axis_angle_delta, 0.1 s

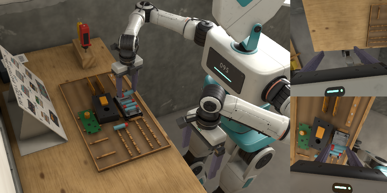R 403 -294 101, 1 1 -100, -100 -9 -1, 64. L 441 251 261, 0 0 -100, 0 -100 0, 128. Base. Camera 975 753 1154, -40 -62 -67, -86 50 5

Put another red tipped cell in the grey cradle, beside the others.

right position: 0.1 -0.9 -1.2; rotation: -0.04 0.05 -1.00 8.3; gripper: 5.9
left position: 0.0 0.0 0.0
base: 0.0 0.0 0.0
